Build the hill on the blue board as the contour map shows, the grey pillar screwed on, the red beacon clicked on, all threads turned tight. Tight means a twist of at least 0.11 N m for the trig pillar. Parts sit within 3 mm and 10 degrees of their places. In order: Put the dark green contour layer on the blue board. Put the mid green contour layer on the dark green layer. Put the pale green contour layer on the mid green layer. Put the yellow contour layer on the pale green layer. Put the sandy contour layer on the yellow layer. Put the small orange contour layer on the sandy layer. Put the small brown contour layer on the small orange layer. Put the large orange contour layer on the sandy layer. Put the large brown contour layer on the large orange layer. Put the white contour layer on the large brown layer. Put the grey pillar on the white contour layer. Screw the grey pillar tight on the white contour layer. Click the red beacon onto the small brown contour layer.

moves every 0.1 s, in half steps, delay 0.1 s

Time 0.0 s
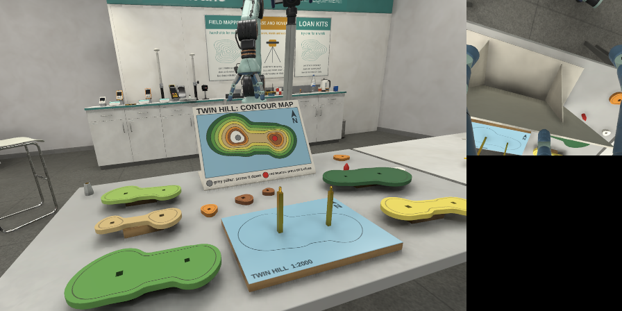C517 R518512498500600501600500505142t500418647i571541647m429541647e532408573

hold
R499492498
R499476498e500478500
R501460496498500501500e499458498
R500454494e499448498
R501466496e498454494
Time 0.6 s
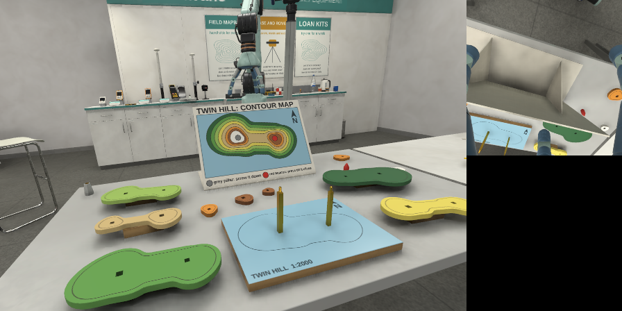C517 R518503497500600499600500505142t500418647i571541647m429541647e531401574

R499480502e498464492
R500494508502500499500
hold
R500502506
hold
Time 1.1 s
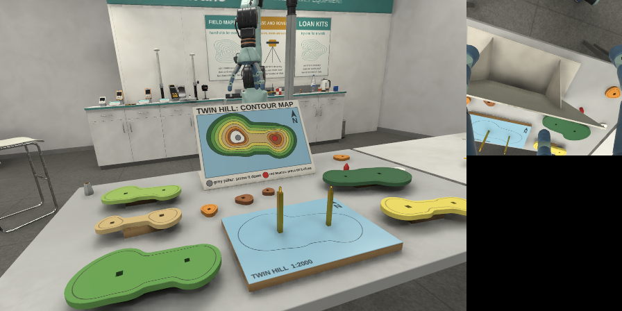C517 R518501498500600501600500505142t500418647i571541647m429541647e531396573

hold
R521500486
R546500479500498500500
R574500474500496500500
R594500466500494500500
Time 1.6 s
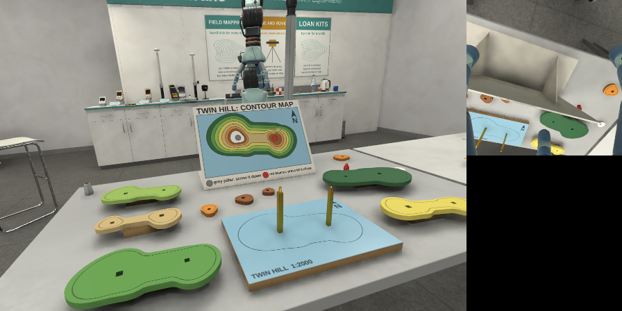C517 R527501495500600501600500506142t500418647i571541647m429541647e532397571

R609500460499490498500
R617500456499490498500
R619500456499490498500
R619500456499488498500
R619500458499486498500
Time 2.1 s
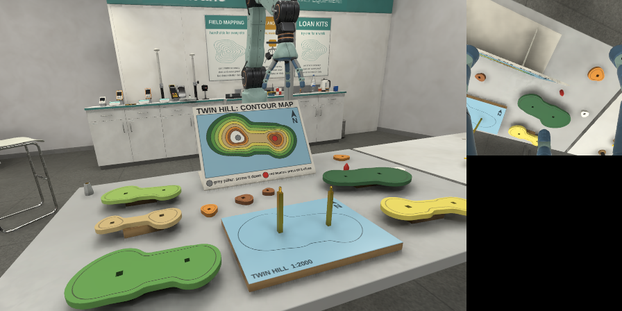C517 R558501483499600501599501516142t500418647i571541647m429541647e538400558

R619500458499486496500
R619504456499488496500
R617512456499486498500
R611530458499486498500
R606550461499486496500
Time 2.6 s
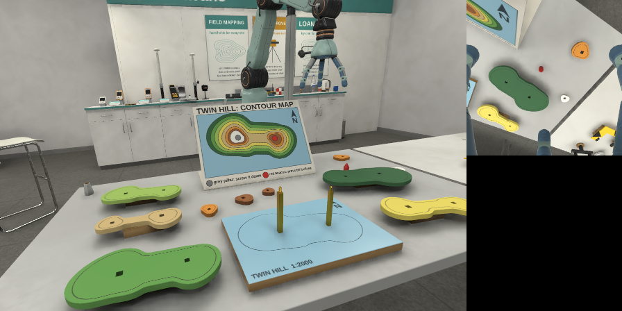C517 R590504471499600501596501529142t500418647i571541647m429541647e552408542

R600566463499486496500
R594578464498486499500
R586586466498486499500
R582590467499486498500
R579594468499488498500
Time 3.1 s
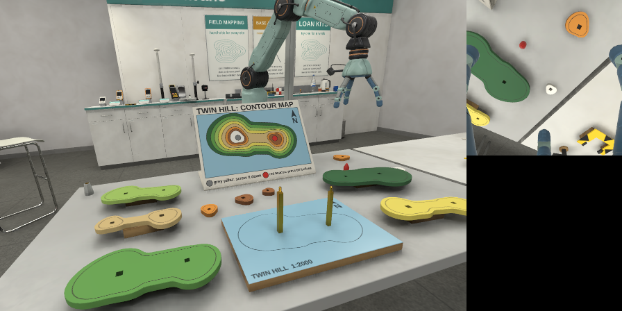C517 R615526462499600501591501541142t500418647i571541647m429541647e570426526

R575598471498490499500
R573600472497488497500
R569598473497488497500
R566594474499492498500
R558584476499494498500
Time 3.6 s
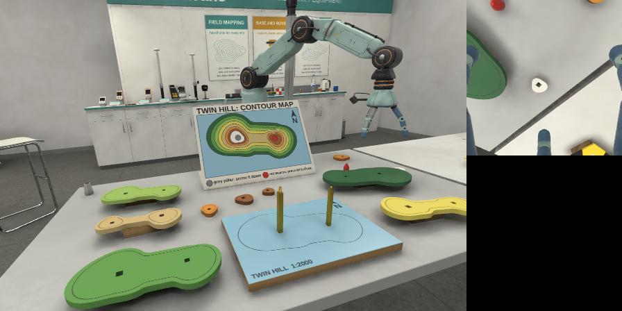C517 R635552455499600501587500550142t500418647i571541647m429541647e585453516

R543564482498496499500
R530544488498498499500
R514522492
hold
hold
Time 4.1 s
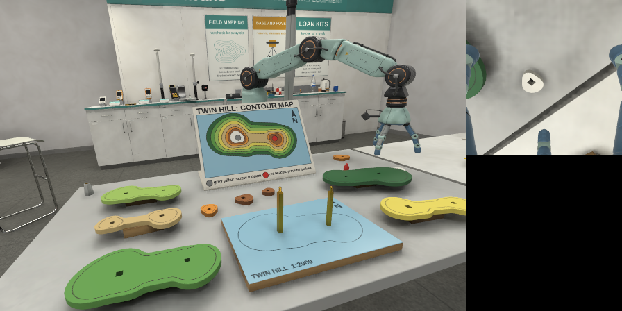C517 R642562452500600500586500551142t500418647i571541647m429541647e589467514

hold
hold
Rt500495498i504503498m496503498
Rt500486492i513507493m487507493
Rt500478485i520511486m480511486
Rt500479483i520511484m480511484
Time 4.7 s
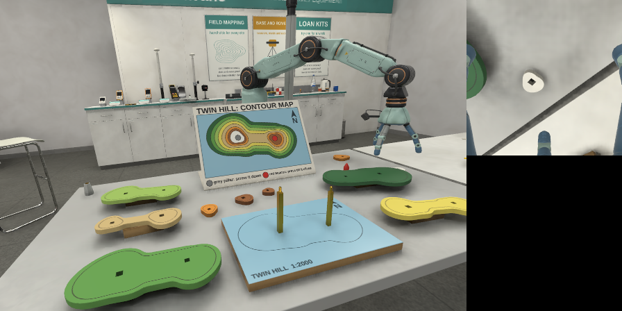C517 R642562452500600500586500551142t500409642i579545643m421545643e589466514

Rt500486488i514508488m486508488
hold
hold
hold
hold
B502497501
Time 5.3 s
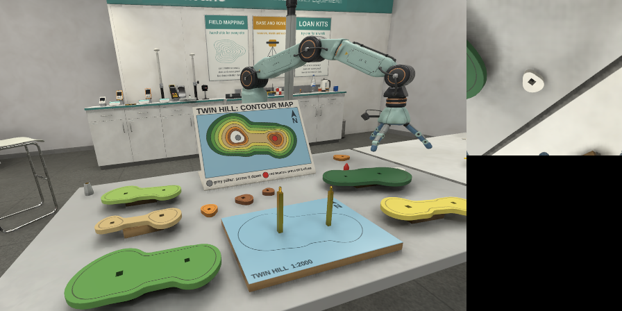C517 R642562452500600500586500551142t500391627i596555629m404555629e589466514

B507493504
B512488507
B516484509
B520479511
B524475513
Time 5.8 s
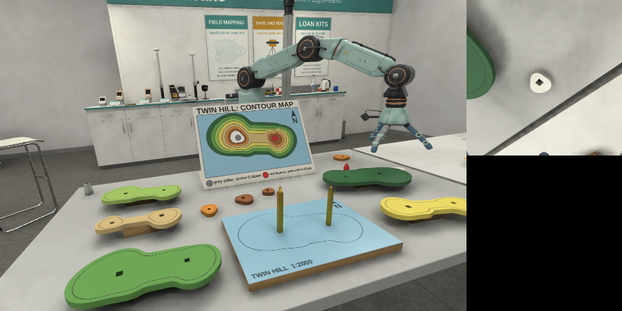C517 R638562447500600500584500554142t500391627i596555629m404555629e584466508

B527472515
B530469517
B533467518
B534465519
B536464520
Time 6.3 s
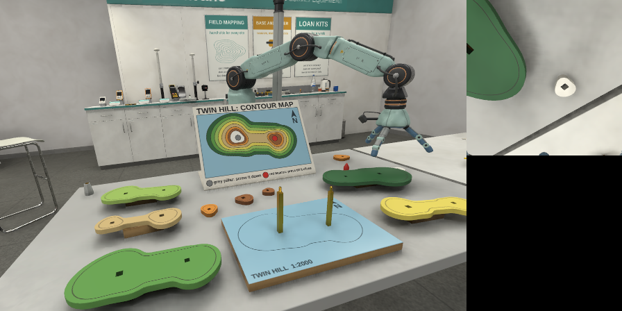C517 R631562437500600500581500559142t500391627i596555629m404555629e573466494

B536464520
B535464520
B534466519
B533467518
B530469517
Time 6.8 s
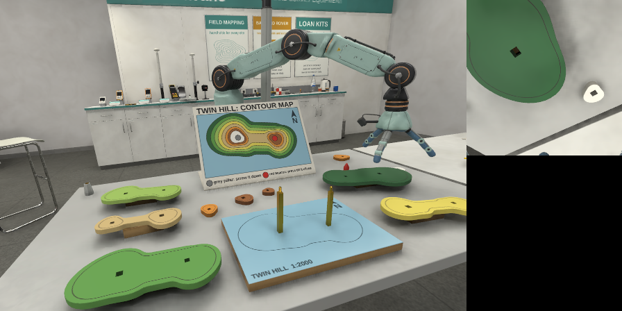C517 R624562425500600500576500565142t500391627i596555629m404555629e562467476

B527471516
B524475514
B520479511
R502500502 B516484509
B512488507
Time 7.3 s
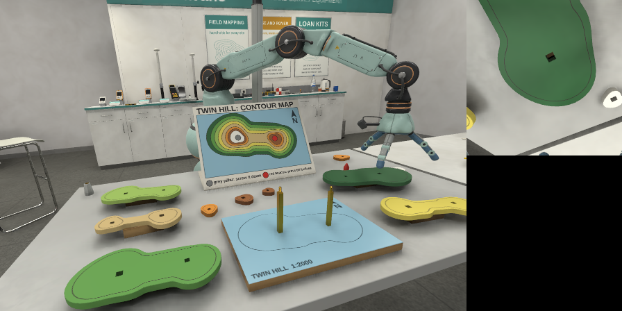C517 R619562416500600500573500569142t500391627i596555629m404555629e555466465

B507493504
hold
hold
R502502504t500501501i499500501m501500501
R500508508t500512510i488494508m512494508
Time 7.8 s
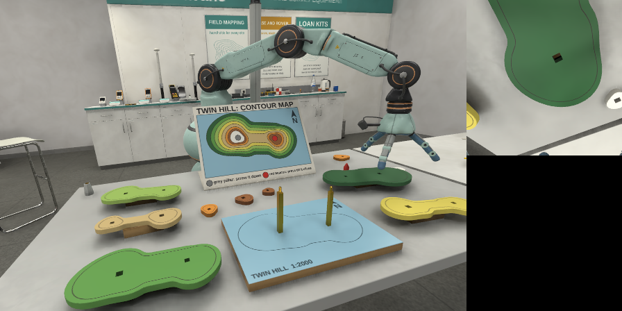C517 R619562415500600500572500569142t500391627i596555629m404555629e554466463

R498516512
R501522514500498500500t500512509i491495506m509495506
R503526514t500512508i492495506m508495506
R500528508t500505503i495497504m505497504
R498530504t500504503i495497504m505497504
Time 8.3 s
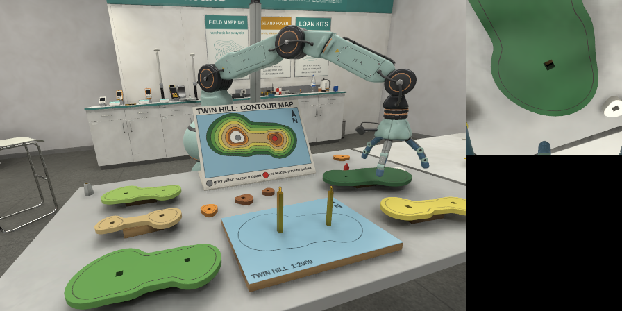C517 R619568418500600500572500570142t500409641i581547640m419547640e555468464

R500528500t500502501i495497503m505497503
R500524500t500503502
R500514500t500506502i489494505m511494505
Rt500501501i499499501m501499501
Rt500510504i486492506m514492506
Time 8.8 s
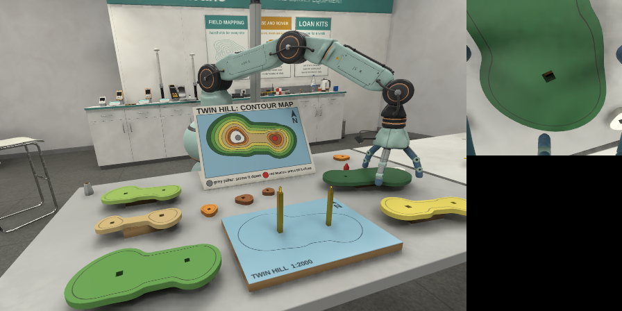C517 R619573418500600500572500570142t500414643i572542644m428542644e556471464

Rt500498500i504502499m496502499
Rt500497499
hold
hold
hold
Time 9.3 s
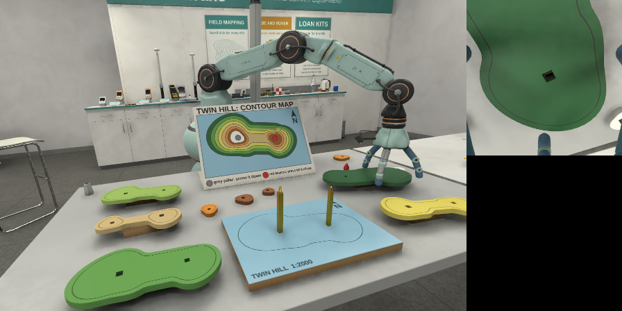C517 R619573418500600500572500570142t500412643i576544644m424544644e556471464

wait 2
Rt500508503i495497503m505497503
Rt500514503i489493503m511493503
Rt500512503i489494503m511494503
Rt500506501i490494501m510494501
Rt500493499
Rt500503502i483490504m516491504
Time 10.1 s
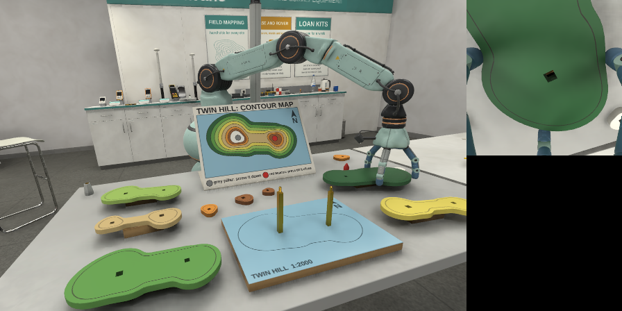C517 R619573418500600500572500570136t500423646i565538646m435537646e556471464

Rt500521505i463479503m537479503
Rt500537505i447470496m553471496
R498500500t500537504
R496486498
R490466494500502500500
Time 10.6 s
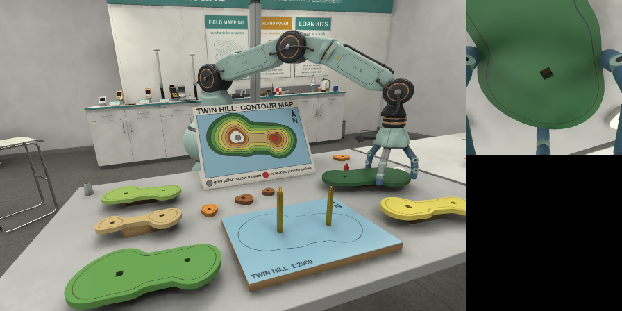C517 R619573419500600500572500570131t500421647i562535648m438534648e555470464

R471448485500520500500
R453438474500542500500
R439446466500562500500
R433458465502576502500
R431470465502582502500
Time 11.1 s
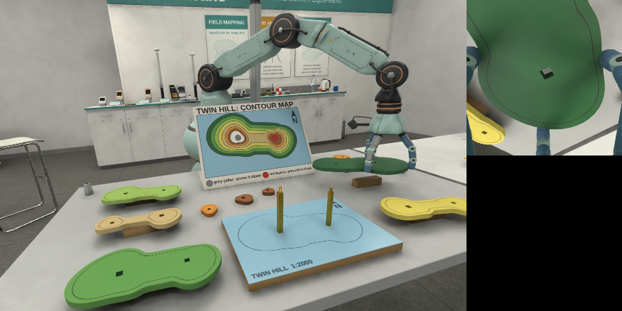C517 R607560412501600500592499539131t500421647i562535648m438534648e547454461

R435476465500584502500
R439480468500584502500
R441482470502582500500
R443482468502582500500
R445482470502582502500
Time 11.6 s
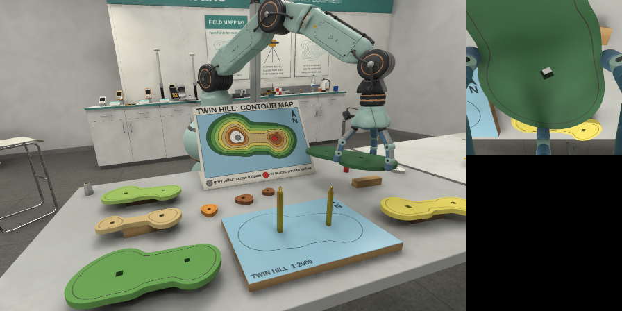C517 R590554403501600500592499461131t500421647i562535648m438534648e537445457

R443484472502584502500
R443482470500584502500i449470495m551474495
R443482470500582502500
R445482470502582500500
R441482468502584500500
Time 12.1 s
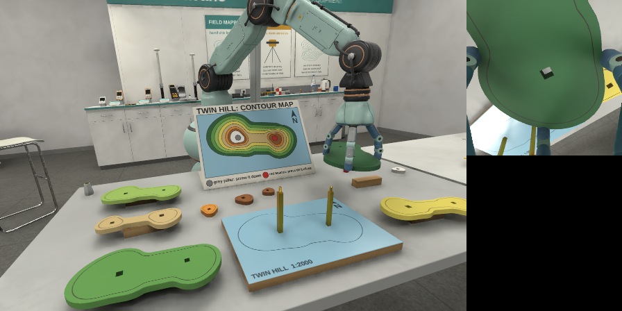C517 R574549395500600500537500407131t500421647i563535648m439534648e529441454

R439482468500582500500
R437480467500584500500
R433478465500584500500
R428478463500578500500
R430478463500570498500
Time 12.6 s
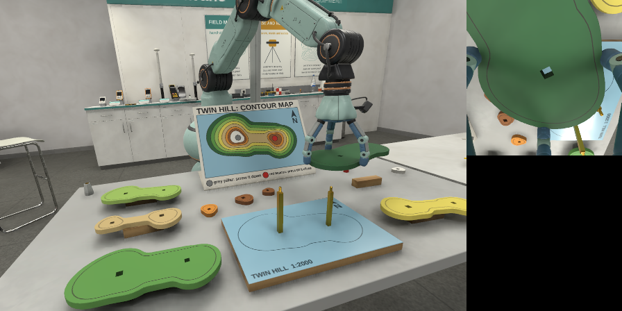C517 R557545386499600500459500409131t500421647i563535648m439534648e519437451

R443482470500548498500
R457488480500524500500
R478492489500510500500
R492496496
hold
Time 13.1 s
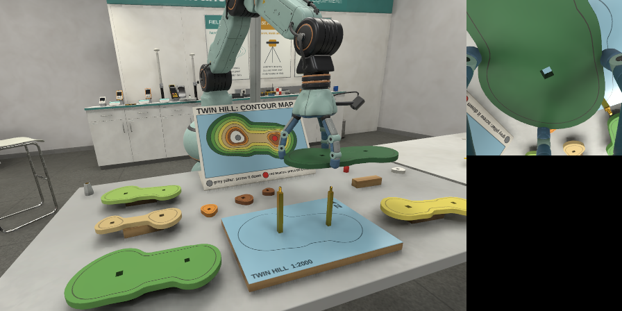C517 R545541380500600500433500426131t500421647i563535648m439534648e514436449

hold
R490500490
R477500483
R471500479
R471500477
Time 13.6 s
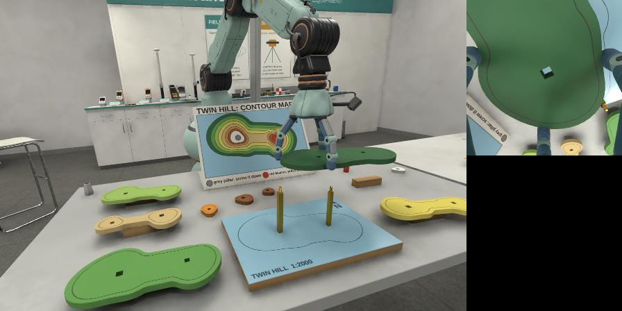C517 R541541377500600500433500426131t500421647i563535648m439534648e512437447

R471500479t501537504m549473495
R471500479
R471500479
R471500479
R471500479
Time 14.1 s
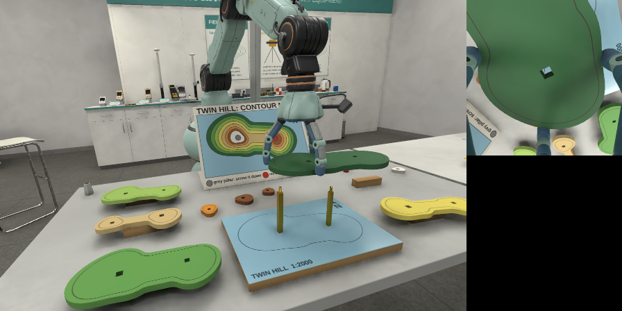C517 R533542371500600500433500426131t500421647i563535648m439534648e508439444

R471500477
R471500479
R471500479500502498500
R471500479
R471502479
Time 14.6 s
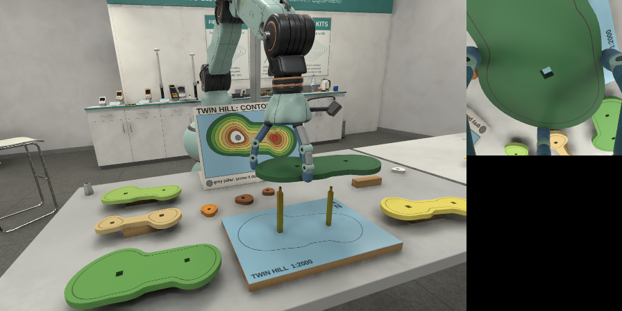C517 R525542365500600500432500426131t500421647i563535648m439534648e504443441

R471502479
R471502479
R471504479
R473506479
R479510485t501538504m549473495
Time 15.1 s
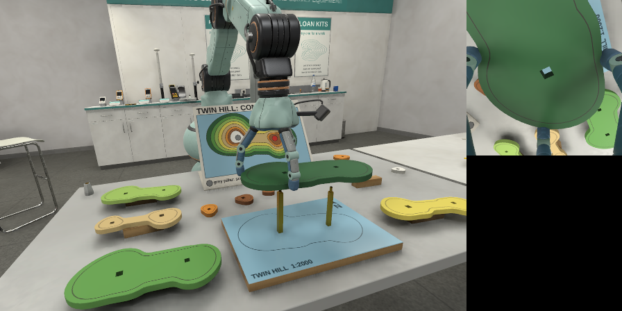C517 R518544359500600500432500426131t500421647i563535648m439534648e501447438

R488512490
R494512496
R498514498
R500516500
R500514500
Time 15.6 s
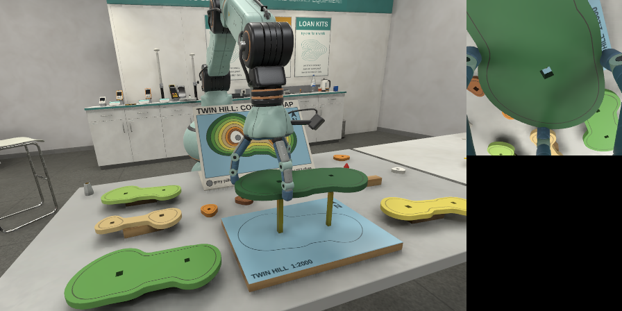C517 R516548358500600500432500426131t500421647i562535648m439534648e500450436

R500508500
hold
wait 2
R502500502
R504502504t501538504
R502508502t501538504
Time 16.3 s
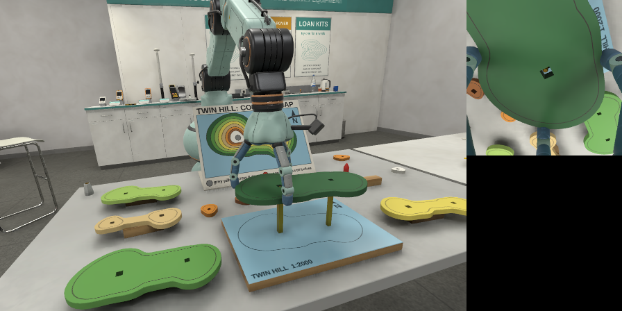C517 R516550358500600500432500426131t500421647i562535648m439534648e500450436

R500516502t501538504
R500524500t501538504
R500526500t501539504
R500530500t501539504
R500532500t501539504
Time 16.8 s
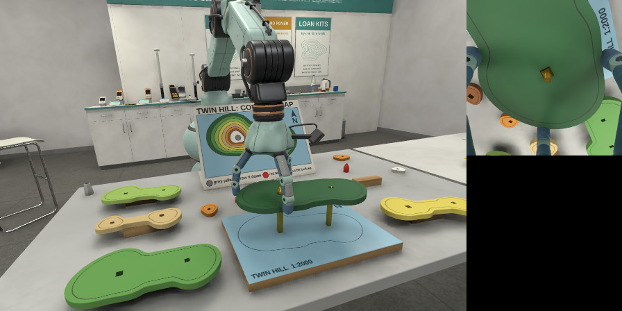C517 R516555358500600500432500427131t500421647i562535648m439534648e500454434

R500534500t501539504
R500536500t501539504
R500534500t501539504
R500534500t501539504
R500534500t501539504
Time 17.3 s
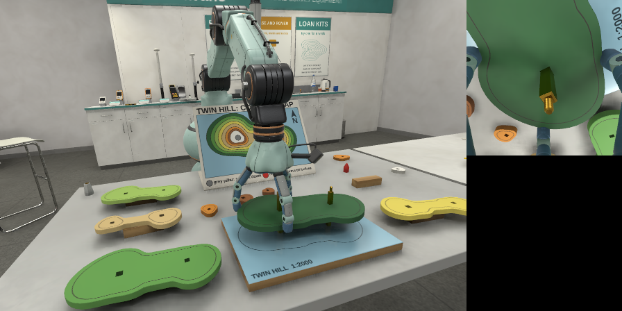C517 R516565358500600500432500427131t500421647i562535648m439534648e501460432

R500534500t501539504
R500530500t501539504
R500522500t501539504m548473495
R500512500t502539504
Rt502539504
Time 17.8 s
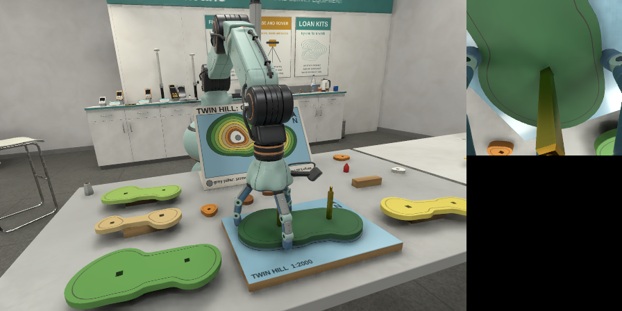C517 R516574358500600500432500426131t500421647i562535648m439534648e501465431

Rt502539503m549474495
Rt502539503
R500500500500500500500t501530505i461477500m537480500
Rt501510503i487492503m513493502
Rt500499500i501500500m499500500
Rt500497499i502501500m497501500
Rt500496500i503502501m496502501
hold
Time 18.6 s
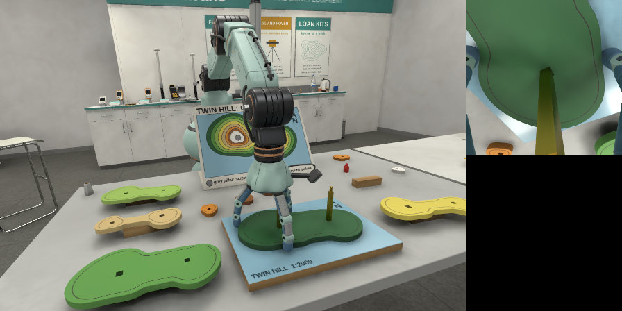C517 R516574358500600500432500426137t500418646i565536648m436536648e501465431

Rt500499500i502502500m498502500
R500502500t500502500i502502499m498502499
R500498500m497503499
R498478498t500502500i502502499m497502499
R494456496500494500500m498502499
R490444492500466500500
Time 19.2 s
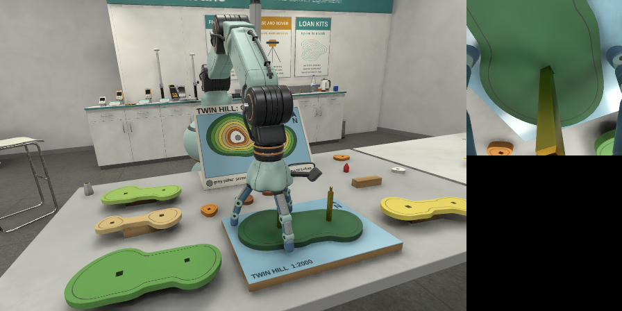C517 R516570358500600500433500426142t500419647i569540647m431539647e501462431

R488446490500434502500
R488450490500418502500
R488456490500412500500
R486458489500410500500
R484458489500412502500
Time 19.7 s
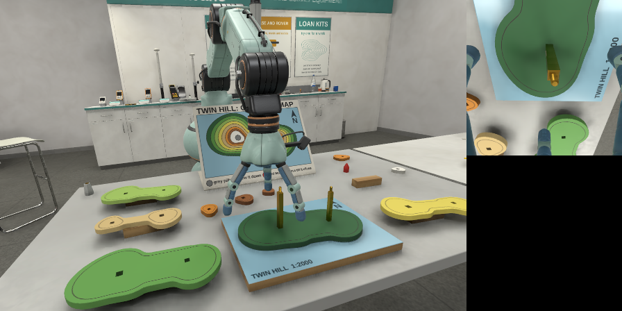C517 R513557355500600500493500400142t500419647i569540647m430540647e498456433

R484456489500414502500
R486456489500422500500
R486462489502448500500
R486468491500472502500
R492482494500488500500
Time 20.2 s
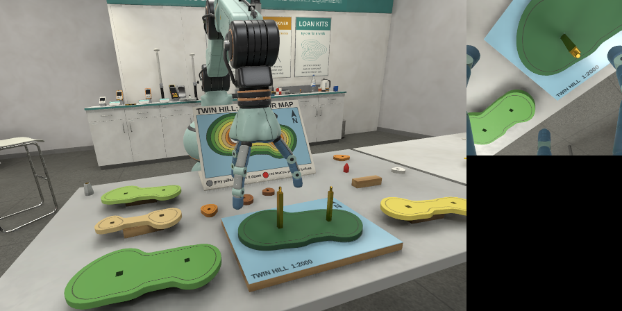C517 R508545352500600500555500417142t500419647i569540647m430540647e496454434

hold
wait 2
R500500500
hold
B501498500
B503493500
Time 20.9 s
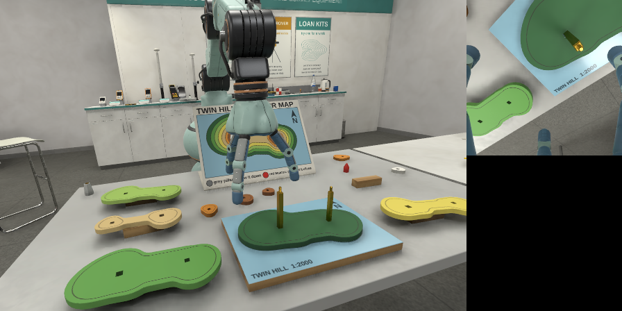C517 R508544352500600500558500418142t500419647i569540647m430540647e495454433

B504486500
B506479500
R496500498500500500500 B508473500
B509469500
B510468500
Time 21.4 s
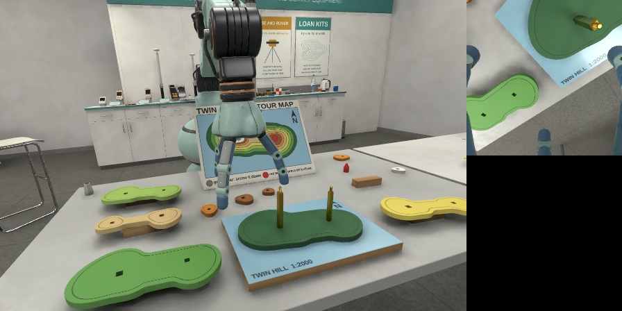C517 R499544346500600500558500418142t500419647i569540647m430540647e485454427

B510468500
B509469500
B508473501
R500500502 B507478501
B505484500
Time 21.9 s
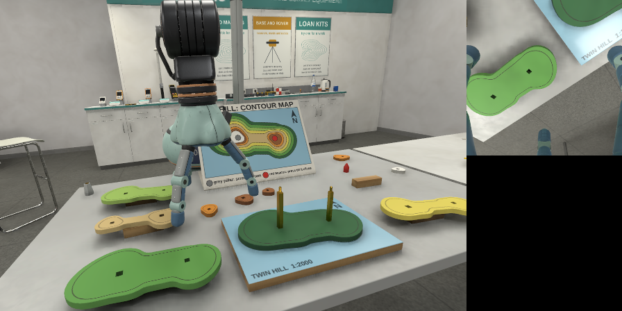C517 R484544336500600500558500419142t500419647i569540647m430540647e471454418

B503491499
hold
hold
hold
hold
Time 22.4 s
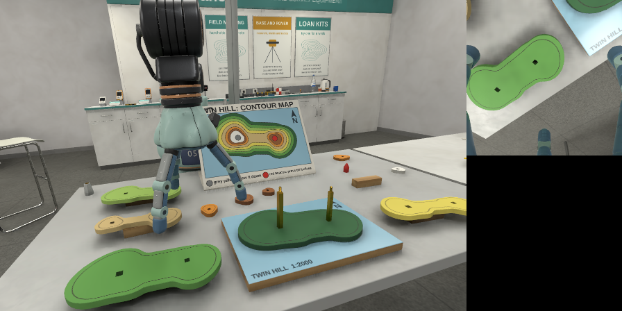C517 R481544335500600500558500418142t500419647i569540647m430540647e469454417

hold
hold
hold
R492518492t500505500i497498500m504498500
R485538485t500512500i491495500m510494500
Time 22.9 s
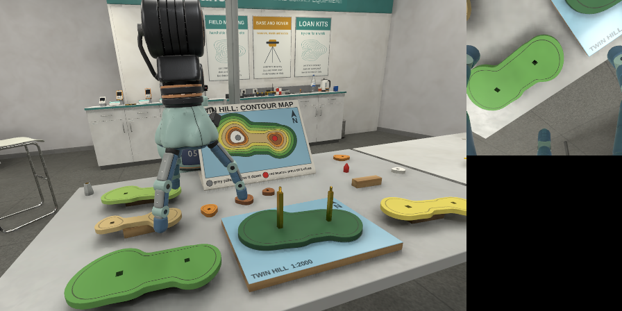C517 R481544334500600500558500418142t500419647i569540647m430540647e469455416

R485566487500502500500t500512500i491495500
R492582492t500509500i492495499m509495499
R496574496500502500500t500505500i498499499m503498499
R498552498i497498500m503498500
R500526498t500498500i498499500
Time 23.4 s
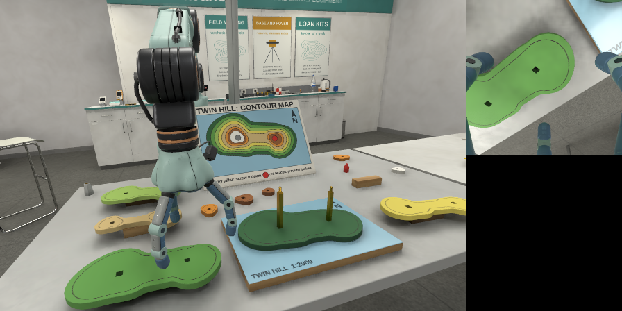C517 R478562332500600501557500418117t500434647i558534647m443533647e468467412

R500508500t500500499
Rt500506501i490494501m511494501
Rt500501500i499500500m501500500
R500502500t500499500m498501500
R500512500500502500500t500498499i504502499m495503499
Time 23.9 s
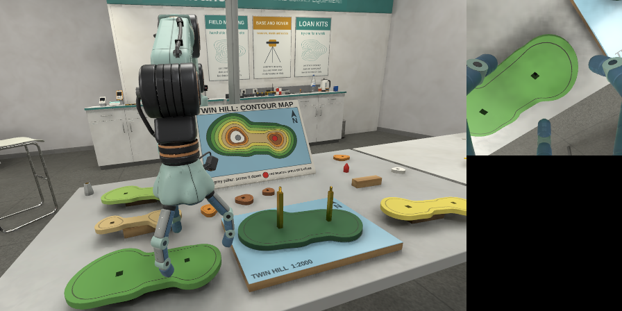C517 R478564332500600500557500418108t500436647i553531647m448530647e468468412

R500524502
R502530502500502500500
R502532502
R500528500
R500524500
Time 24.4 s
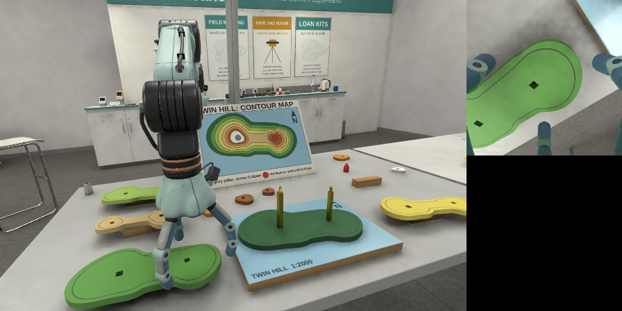C517 R479571332500600500555500417114t500435646i556532647m444532647e468472411

R500514500
R500504500
hold
hold
Rt500509500i495497500m505497500
Rt500515500i489494500m511494500
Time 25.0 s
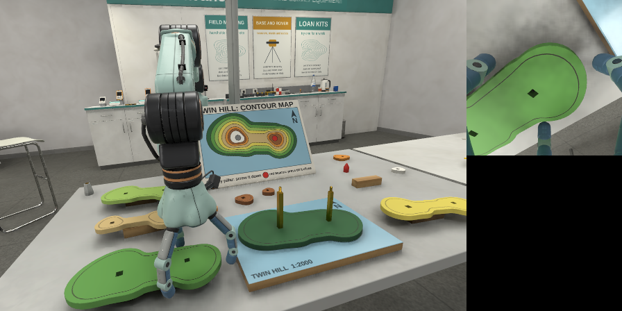C517 R479573332500600500555500417111t500437646i555532647m445532646e468474410

Ri489494500m511494500
Rt500496500i489494500m511494500
Rt500506500i485491499m517489499
Rt500523497i468482493m534479493
R500498500t500540492i456476484m544474484
